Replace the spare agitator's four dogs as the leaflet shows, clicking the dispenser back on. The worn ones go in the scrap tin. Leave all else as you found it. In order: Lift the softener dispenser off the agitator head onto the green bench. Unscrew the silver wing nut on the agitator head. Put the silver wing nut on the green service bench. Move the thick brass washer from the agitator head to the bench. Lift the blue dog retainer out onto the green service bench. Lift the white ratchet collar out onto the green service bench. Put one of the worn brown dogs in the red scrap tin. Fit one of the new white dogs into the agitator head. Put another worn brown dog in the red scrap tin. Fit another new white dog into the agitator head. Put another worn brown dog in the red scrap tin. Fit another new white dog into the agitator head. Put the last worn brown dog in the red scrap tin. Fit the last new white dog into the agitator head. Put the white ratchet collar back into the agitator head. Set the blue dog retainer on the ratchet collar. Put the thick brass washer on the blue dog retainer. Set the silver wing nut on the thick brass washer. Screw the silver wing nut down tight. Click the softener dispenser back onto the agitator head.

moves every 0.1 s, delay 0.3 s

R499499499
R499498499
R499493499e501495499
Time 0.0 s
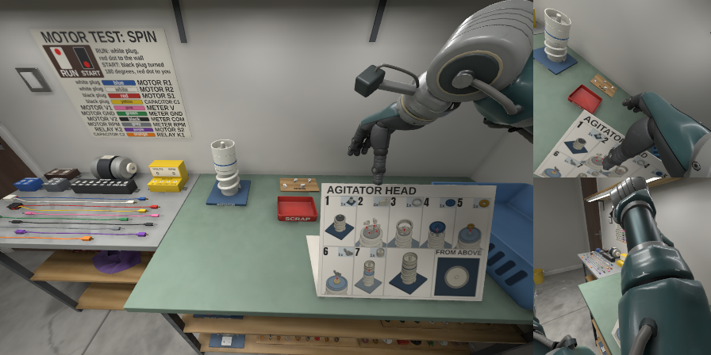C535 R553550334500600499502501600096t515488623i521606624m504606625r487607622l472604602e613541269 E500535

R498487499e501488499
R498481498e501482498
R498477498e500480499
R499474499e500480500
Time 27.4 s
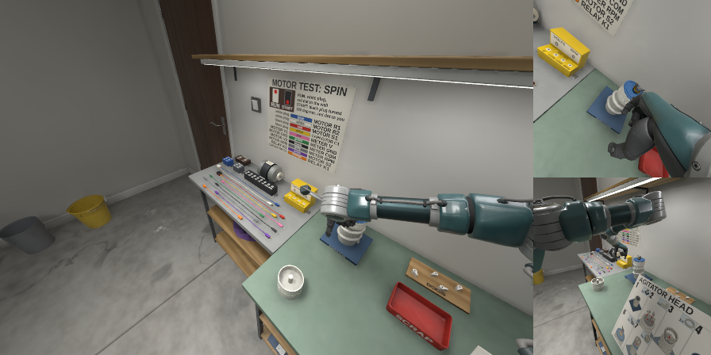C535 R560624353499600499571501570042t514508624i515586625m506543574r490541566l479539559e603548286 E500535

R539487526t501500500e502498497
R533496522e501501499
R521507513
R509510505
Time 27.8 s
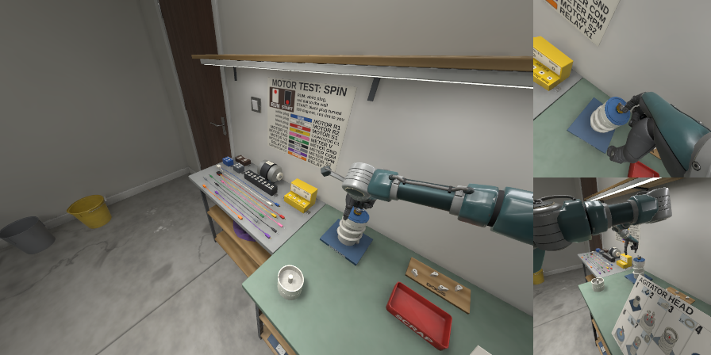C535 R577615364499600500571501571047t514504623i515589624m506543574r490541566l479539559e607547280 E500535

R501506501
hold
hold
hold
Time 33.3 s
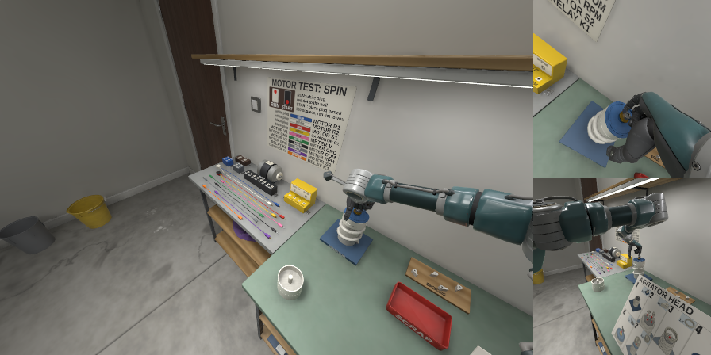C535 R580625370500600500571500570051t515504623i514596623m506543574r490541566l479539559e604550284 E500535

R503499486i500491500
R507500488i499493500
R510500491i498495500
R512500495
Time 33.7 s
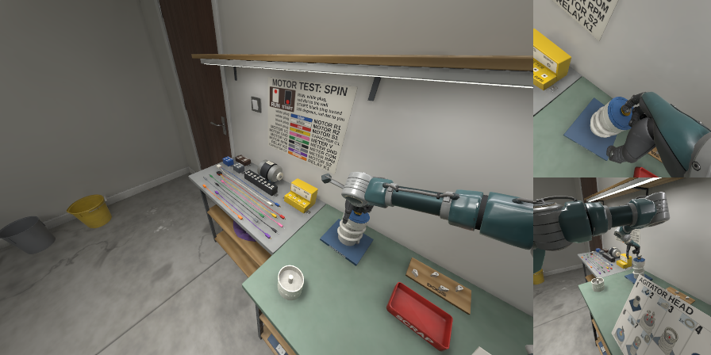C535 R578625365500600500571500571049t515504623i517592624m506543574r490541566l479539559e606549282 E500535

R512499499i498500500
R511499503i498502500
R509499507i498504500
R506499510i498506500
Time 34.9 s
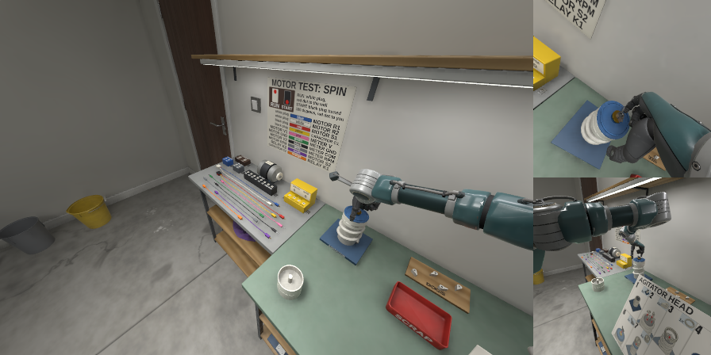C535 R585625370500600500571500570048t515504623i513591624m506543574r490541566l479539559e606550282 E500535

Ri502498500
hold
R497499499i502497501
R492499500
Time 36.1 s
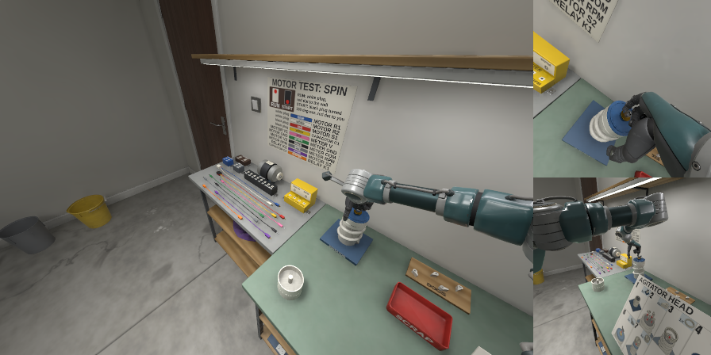C535 R579625369500600500571500570049t516504623i516592624m506543574r490541566l479539559e604550284 E500535

R507500489i499497501
R511500492i498499501
R512500496
R512499500i497501500e502499497
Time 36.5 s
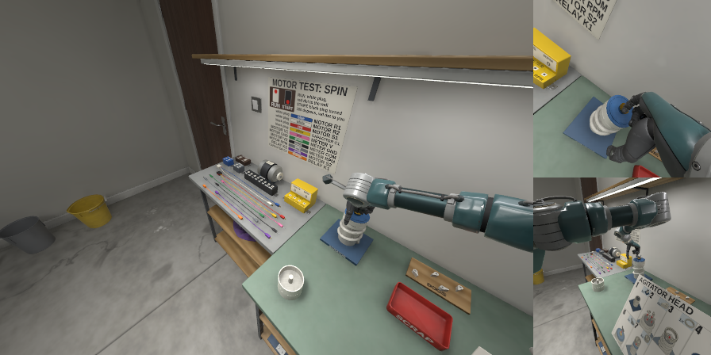C535 R579624364500600500571500571046t516504623i517587624m506543574r490541566l479539559e607550280 E500535

R511499504e501498498
R509499507i498504499e498500503
R506499510i499505499e497499504
R502499511i499507499e495500507
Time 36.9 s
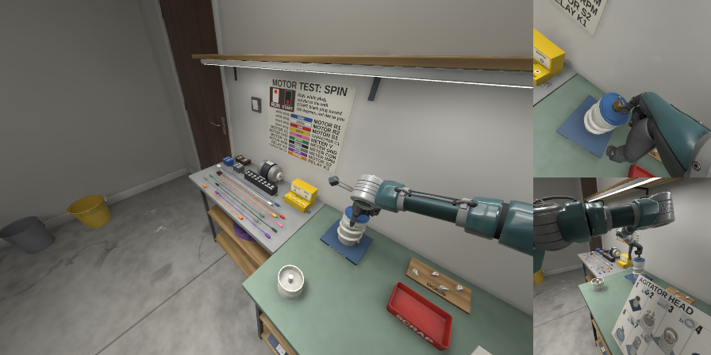C535 R583624362500600500571500571045t516504623i516584625m506543574r490541566l479539559e609550278 E500535

R498499512i500508499
R493499511i501507499
R490499509i501506499
R487499505i502504500
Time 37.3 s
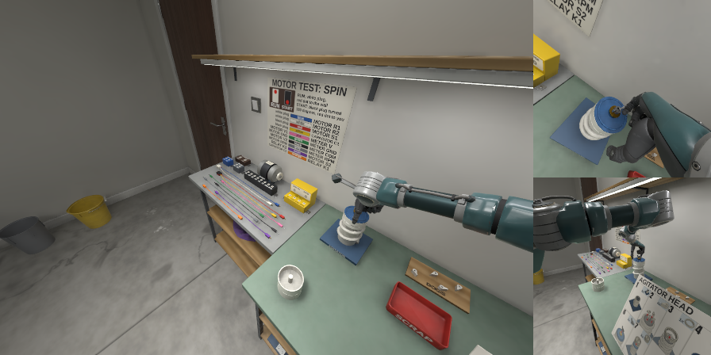C535 R587624366500600500571500570045t515504623i514585624m506543574r490541566l479539559e608550279 E500535

R486499502
R486499498i503500501
R486499494i502497501
R488498490i502495501
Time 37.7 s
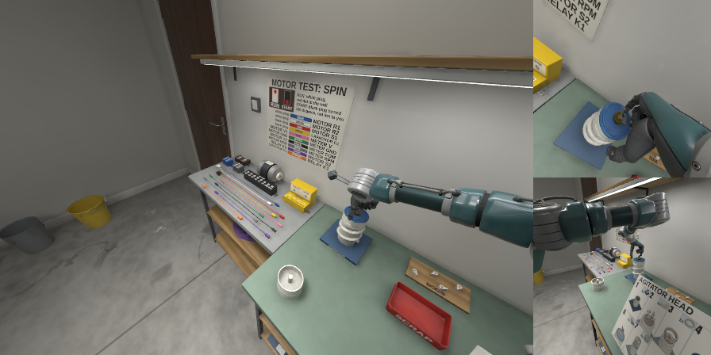C535 R583624370500600500571500570050t516504623i513594623m506543574r490541566l479539559e604550284 E500535

R490499488i502493501
R495499486t499500500i501492501
R499499486i500491501
R504499486t499500500i499491500
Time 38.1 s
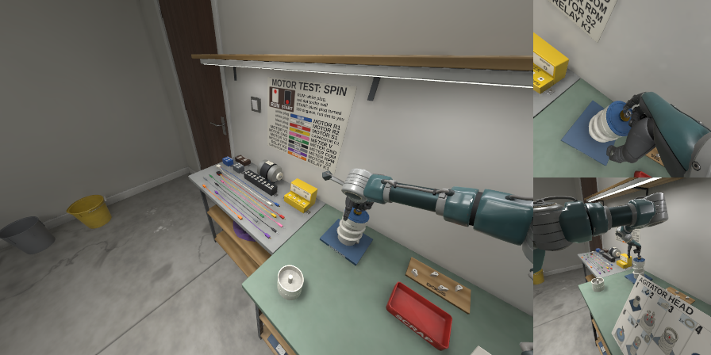C535 R579624369500600500571500570051t515504623i515596623m506543574r490541566l479539559e604550284 E500535

R507500488t499500500e506499492
R510500492e505498493
R511499496i498498500
R512499500t501500500i498500500
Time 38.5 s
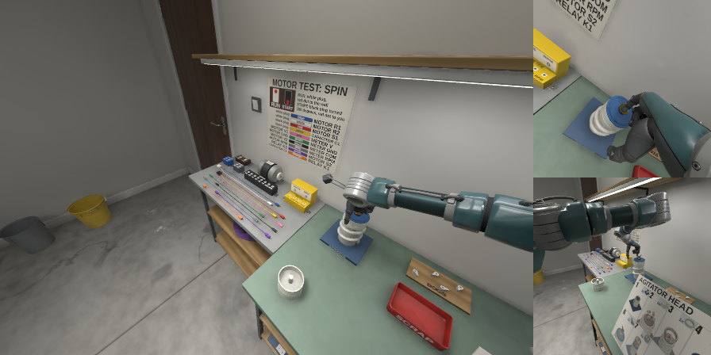C535 R579624363500600500571500571046t515504623i517588624m506543574r490541566l479539559e608550279 E500535

R512499503i498502500
R509500507i498504500
R506500509i498506500
R501499511i500504500
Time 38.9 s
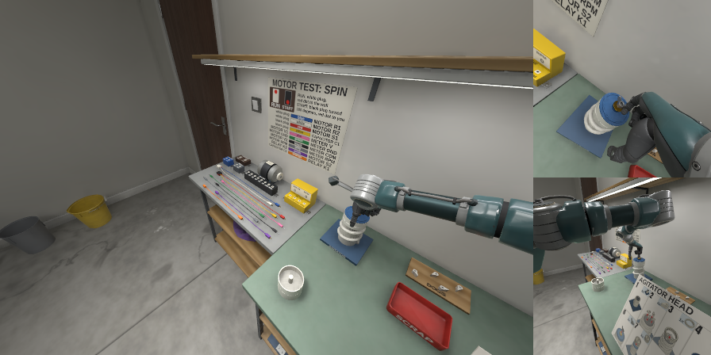C535 R584624363500600500571500571044t514504623i516583624m506543574r490541566l479539559e609550277 E500535

R497498511
R495499509
R495499505
hold
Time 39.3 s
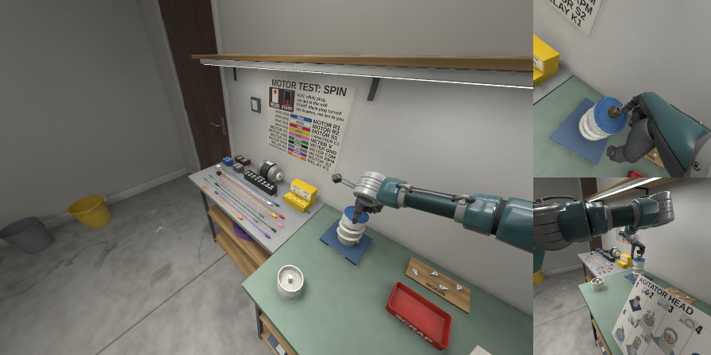C535 R586624367500600500571500570047t515504623i514589624m506543574r490541566l479539559e607550280 E500535

hold
R499499499
hold
R499499500500501500500t500502497i500496494
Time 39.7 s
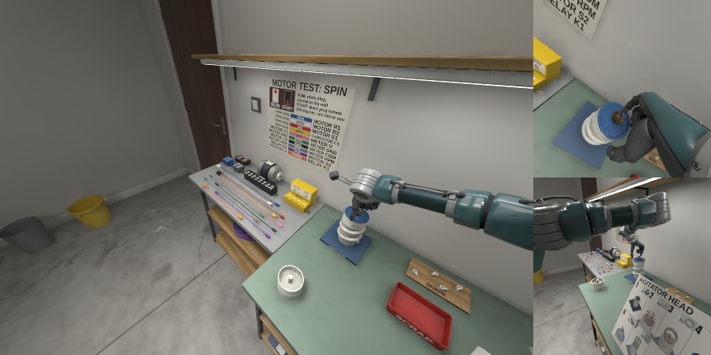C535 R585624369500600500571500570047t515504623i515589624m506543574r490541566l479539559e606550281 E500535

R501499501500505500500t500507492i501490486
R502499502500509500500t501511484i502489485
R502499502500510500500t501511486i501490490
R502499502500510500500t501510491i501490496
R504498502500510500500t501510497i501492499
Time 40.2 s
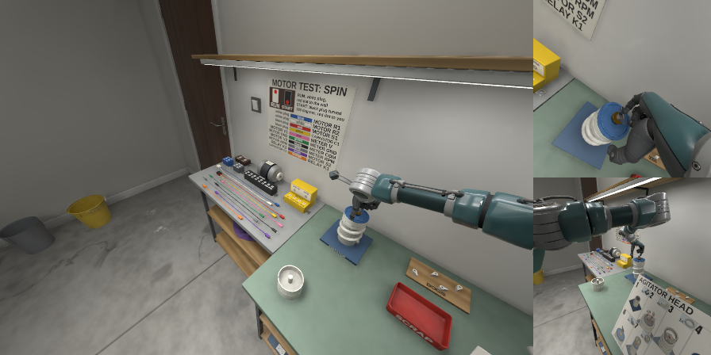C535 R586624370500600500574500567038t515509619i515581615m506543574r490541566l479539559e605550283 E500535

R503498502500510500500t501505499e491498510
R503499502500510500500
R503499502501510499500
R503499502500510499500
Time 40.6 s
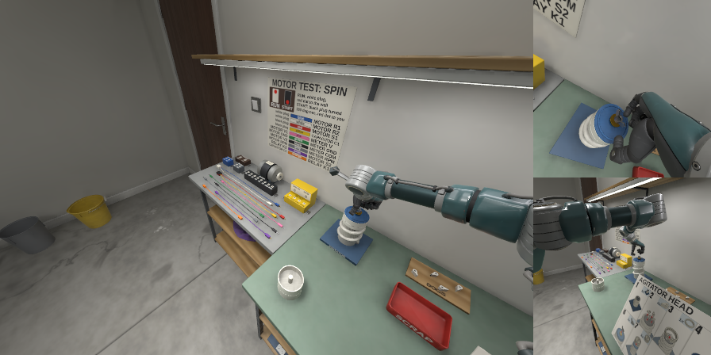C535 R588624371500600500583500556020t517522607i517570608m506543574r490541566l479539559e603550286 E500535

R503498502500510500500t500501500
R502498502500510500500
R503499502500509500500t499501499i500496498m500500499
Rt500498500i500499500m499500500
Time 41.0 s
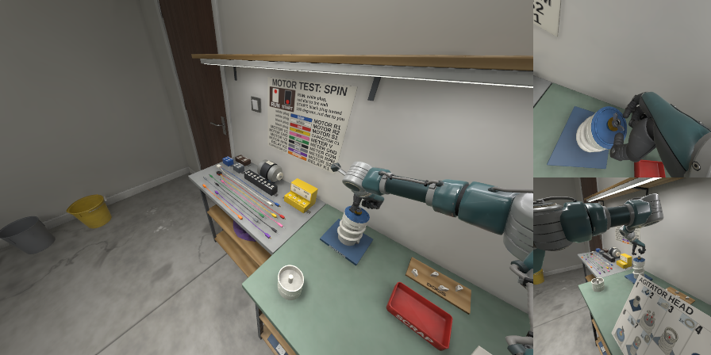C535 R589624372500600499590500543018t517523606i517569608m506543574r490541566l479539559e600550289 E500535

Rt500501500i500501500m499500500
Rm500500501
Rt500502500i500501500
hold
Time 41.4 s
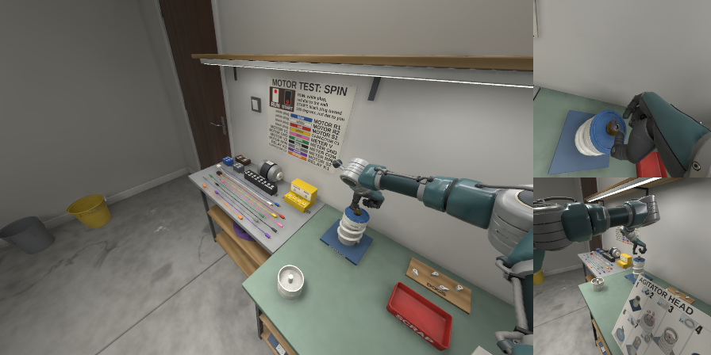C535 R591624373500600499594500534017t517523606i517567607m506543574r490541566l479539559e598550291 E500535

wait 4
R499501499501490500500
R499503500501481500500
R500506499500478500500
R500508499500482500500e509503491
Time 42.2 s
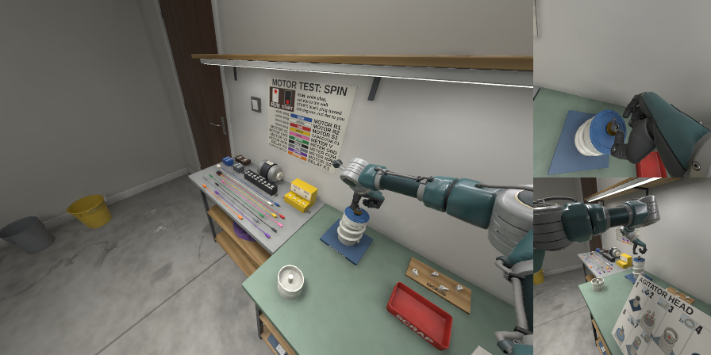C535 R591624374500600500594500535016t517525606i517569608m506543575r490541566l479539559e599550290 E500535

R500511500501489500500e504502496
R498511500e500505501
R498508499e499505502
hold
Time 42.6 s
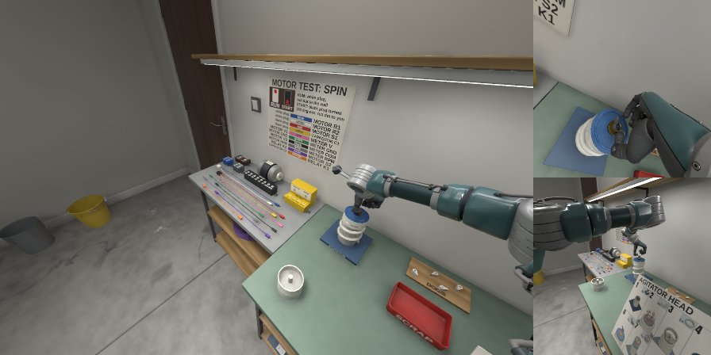C535 R591626374500600500582500558016t517525606i517569608m506543575r490541566l479539559e603551286 E500535

hold
hold
hold
hold
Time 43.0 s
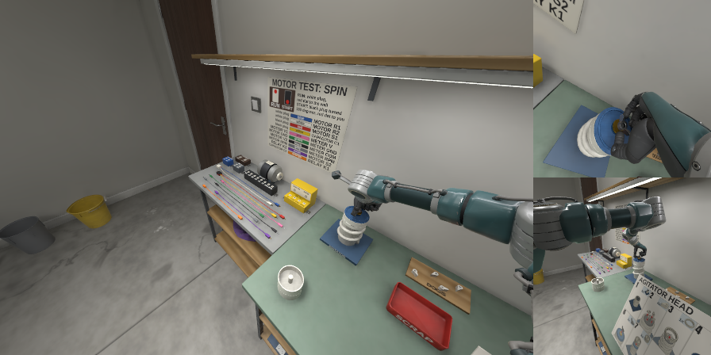C535 R591630374500600501579500561016t517525606i517569608m506543575r490541566l479539559e603552286 E500535

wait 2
Rt500505500i500495500
hold
Ri500495500
Ri501495500
Ri501495500
Rt501502500i501495500
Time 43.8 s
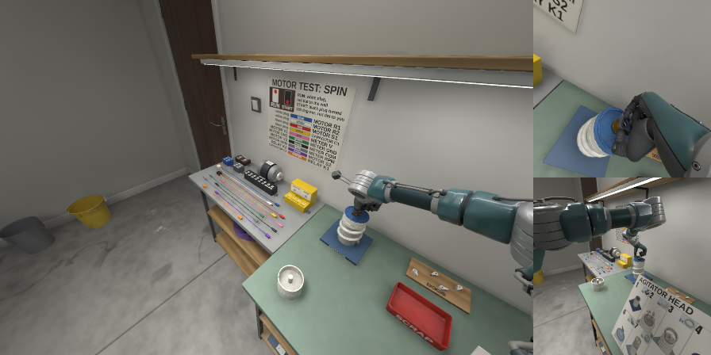C535 R591630374500600501580500561010t517529606i517565608m506543575r490541566l479539559e603552286 E500535

Rt500503500i500495500
Rt501500500i500499500
Rt500502498i500497498m500500498r500500499l500500499
R499499498t501505497i501495496m500500497r500500497l500500497
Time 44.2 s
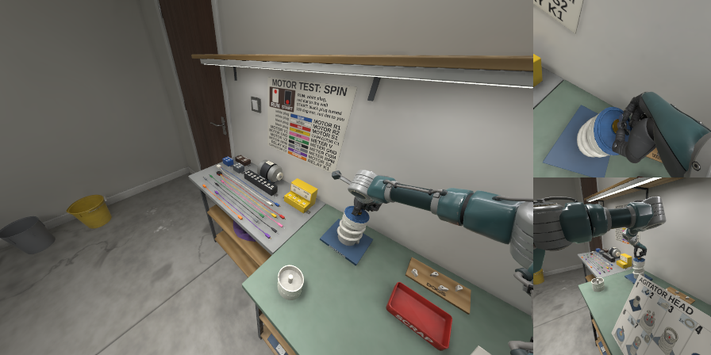C535 R591630374500600501580500561006t517531607i518560608m506543575r490541566l479539559e603552286 E500535

Rt500507497i501493496m500500497l501500497
Rm500500497r500500497
R499498499t500507497i501492496m500500497r499500497l501501498
R499497499m500500497l500500498
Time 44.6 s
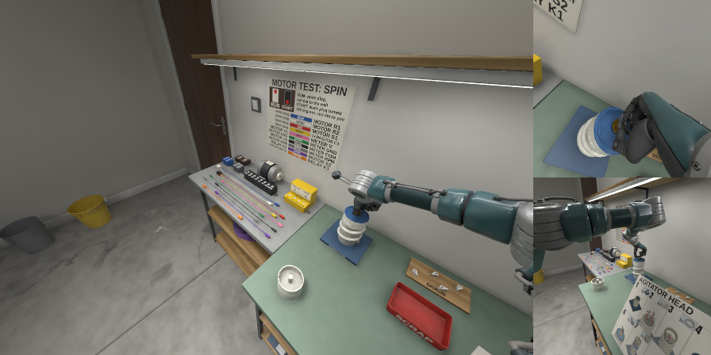C535 R591630374500600501580500561005t518532606i518559607m506543572r490541564l479539558e603552286 E500535

R499496499i502491496m500500497r500500497l500500498
Rm500500497r500501497l500500498
hold
Rm500500497r500501497l500501498
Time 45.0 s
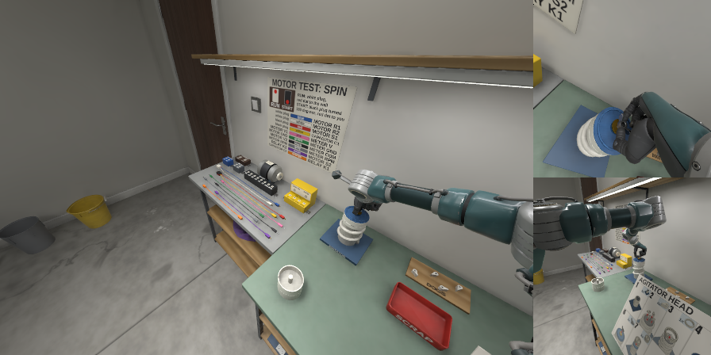C535 R591629374500600501580500561004t517533606i518559608m506544568r490540560l479539555e603552286 E500535

hold
hold
R499497499m500501498r500501499l500501499
R499493498
R496484496500501500500
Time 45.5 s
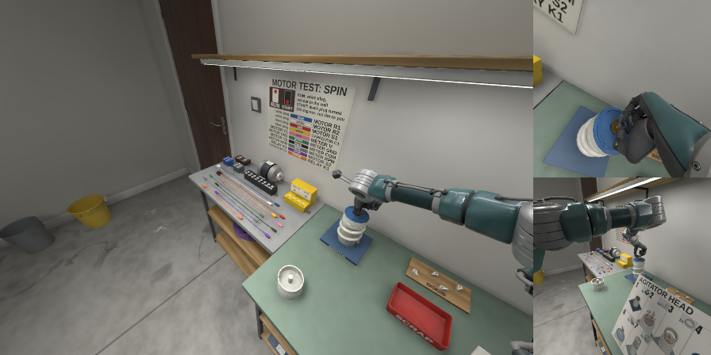C535 R591629374500600501580500561004t517533606i519559608m506544565r490542557l478540552e603552286 E500535

R491477492500503500500
R480479482500507500500
R469487472500510500500
R464500468500512500500e495496505
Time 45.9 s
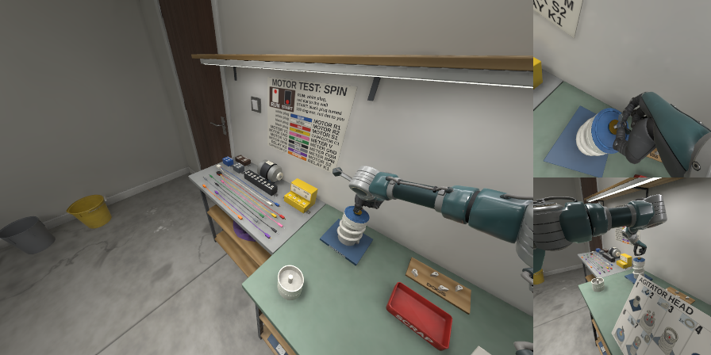C535 R590625373500600501580500560004t517533606i519559608m506545563r490542556l478541551e603551285 E500535

R465513470500512500500e492500509
R473529476499509500500e490508512
R480542483499506500500e490516513
R486549487500505500500e490521513
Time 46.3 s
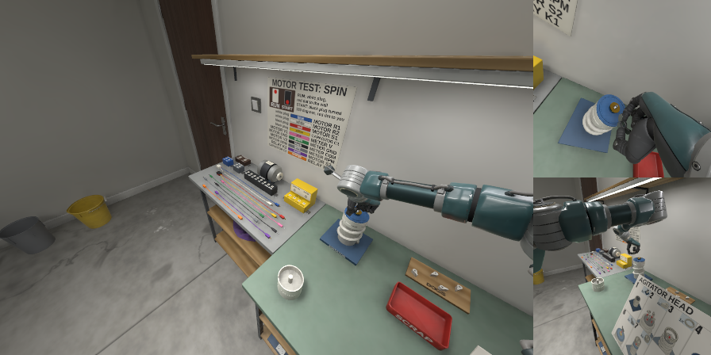C535 R577622361500600501589499546004t517533606i519559608m506545563r490542556l478541551e603548286 E500535

R486550488500505500500
R487550488500504500500
R487549488500504500500
R489548489500503501500e487525510
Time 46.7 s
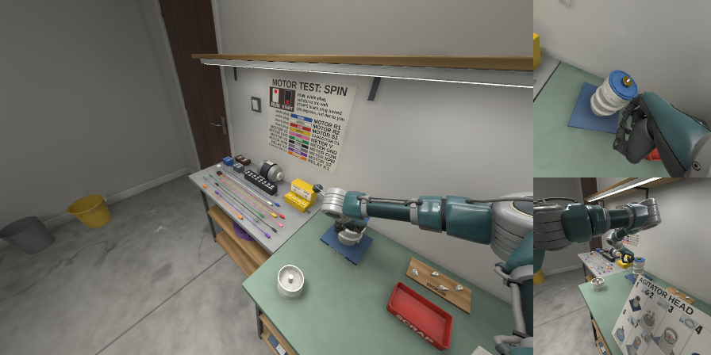C535 R570641355500600501592500538004t517533606i519559608m506545563r490542556l478541551e598556291 E500535

R490546491500503500500e485524510
R493542493e486523508
R495537496500501500500e487524506
R498529498e490518504
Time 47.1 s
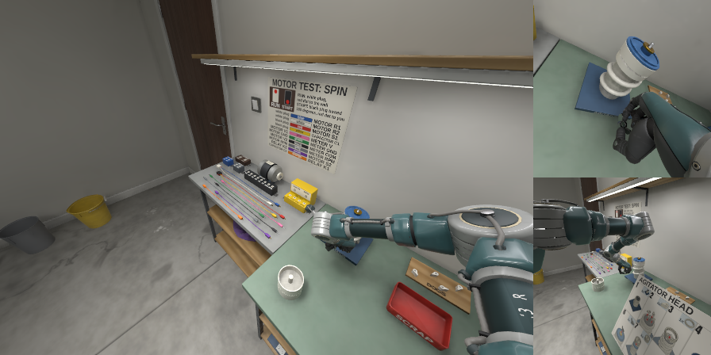C535 R566662351500600500594500533004t517533606i519559608m506545563r490542556l478541551e592567296 E500535

R499523499
R499516499501500500500
R499510499
R499504499
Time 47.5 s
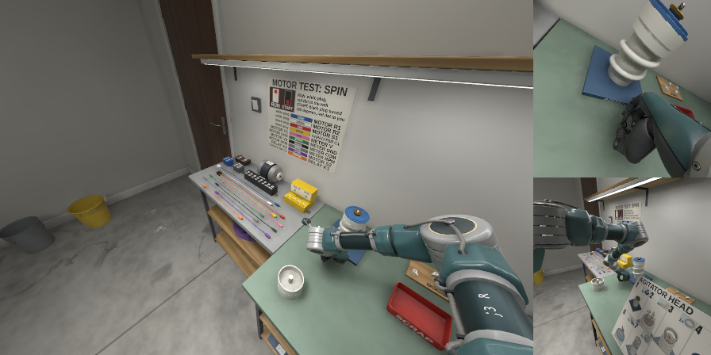C535 R565675350500600500595500533004t517533606i519559608m506545563r490542556l478541551e588575298 E500535

R499501499
hold
hold
R499499499t500503499i500495498
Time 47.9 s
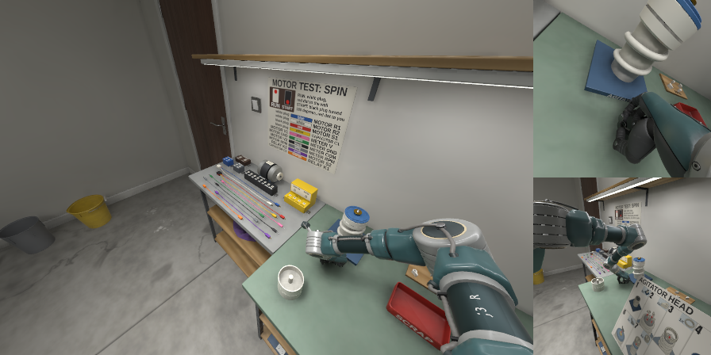C535 R565678351500600501595500532004t517533606i519559608m506545563r490542556l478541551e587577298 E500535

R499498499t500501500i500499500
Rt500499500i500501500
Rt500498500i500502500
Rt500497499i500502499
Rt500497499i500503499
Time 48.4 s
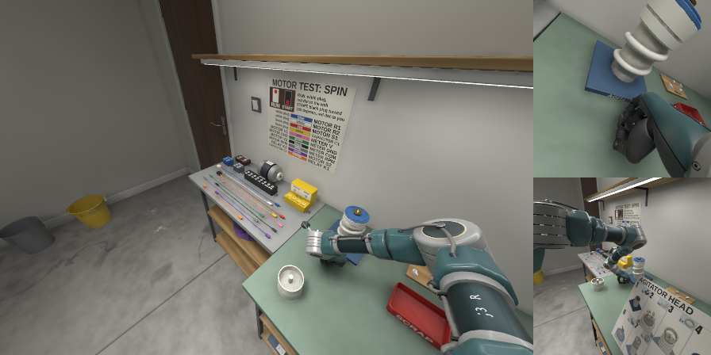C535 R565678350500600501595500532005t517532607i519560609m506545563r490542556l478541551e587577298 E500535

Rt499493500i499508499m500499504r500499502l500499501
Rt500496500i499507500m500500506r500498506l501498505
Ri499504500m500500506
Rm500500506l500499503
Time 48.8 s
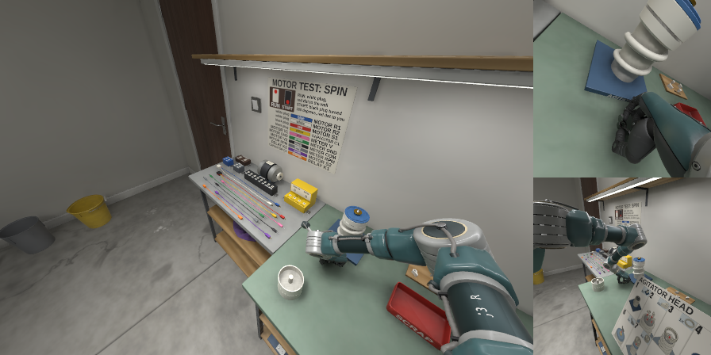C535 R565678350500600501595500532012t517528606i518564608m506544564r490542557l478541552e587577298 E500535

R500498499t500497500i499503500m500499505r500500502l500500502
R500489499t499493500i499507500r500500502l500500502
R499479499m500500502l501499502
R501469501500499500500r500500502l500500502e510480497
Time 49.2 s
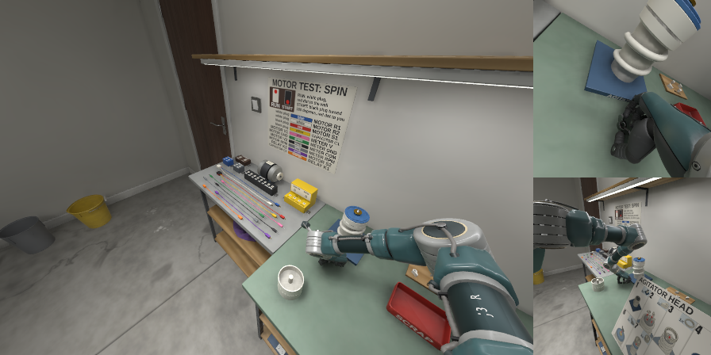C535 R565678350500600501595500532017t517525606i517569608m506544572r490540562l478539556e587576298 E500535

R503463502500498500500r500500502l500500502e511477496
R506456506500497500500e515474492
R509451508500495500500e517473489
R511448509500494500500e517472488
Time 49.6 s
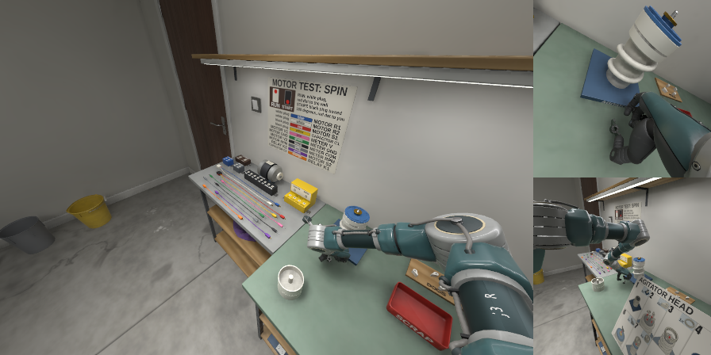C535 R566666351500600501594500534026t516518606i516575608m506544574r490540565l478539559e591569297 E500535

R511447510500494499500
R511448510499495499500
R511448511499494500500
R513449512500493500500e512477485
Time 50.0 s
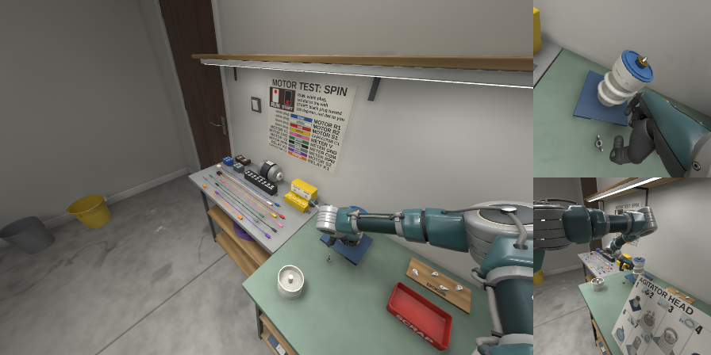C535 R569648355499600501592500540026t516518606i516575608m506544574r490540566l478539560e596560293 E500535

R517451514500492500500e510479486
R523459520500489500500e510485486
R529469526500485500500
R533487529500483499500
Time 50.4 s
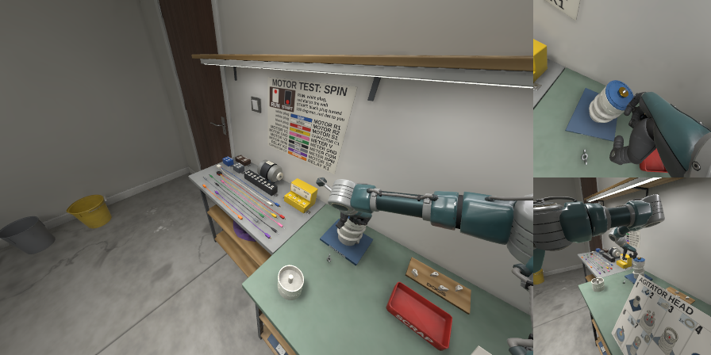C535 R575627360500600501587500549026t516518606i516575608m506544574r490540566l478539560e602551287 E500535

R531503528500484499500
R520516518500490499500
R507520507
R499515500
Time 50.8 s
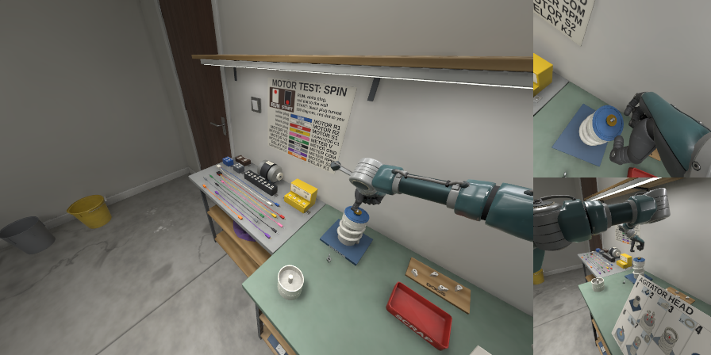C535 R587617371500600500575500566026t516518606i516575608m506544574r490540566l478539560e605547282 E500535

hold
hold
R499499498500500500500
hold
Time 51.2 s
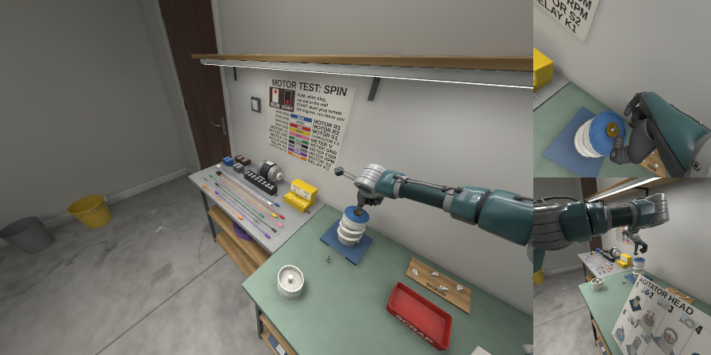C535 R591624374500600500571500570026t516518606i516576608m506544574r490540566l478539560e605550283 E500535

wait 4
R498505499
R498511499500499500500
R498514499e497504504
R499512499
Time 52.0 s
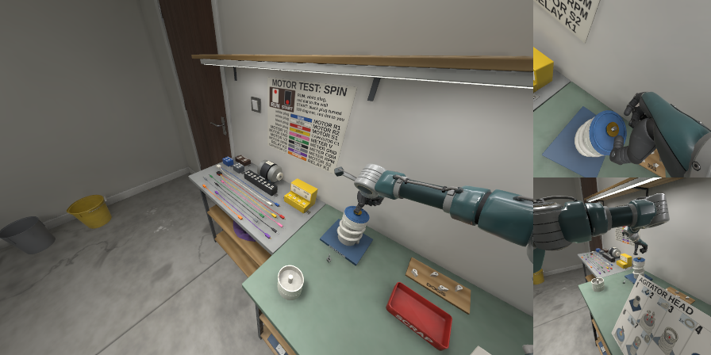C535 R591625374500600500571500570026t516518606i516576608m506544574r490540566l478539560e605551283 E500535

R499510499
R499510499
R499506499
hold
